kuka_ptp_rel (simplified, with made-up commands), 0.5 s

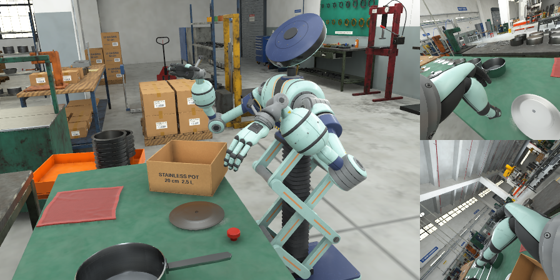R joints 49 27 -3 121 -105 56 -97, 506 -117 439, -2 99 11, 98 -1 19, 96, tips 15 -12 123, 21 106 124, 4 106 125, -13 107 122. L joints 13 65 27 125 48 -98 62, 468 501 221, 38 -12 -92, -67 -72 -18, 68, tips 15 -5 124, 21 -88 125, 4 -88 125, -12 -89 122. Torso joints 337. Camera 751 1462 621, -20 -93 -31, -97 23 -5

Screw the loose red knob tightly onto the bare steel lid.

L: PTP_REL {A1 -1.95, A2 3.03, A3 -13.87, A4 -11.47, A5 -5.11, A6 6.41, A7 -6.07}
L: GRIP(68.0)
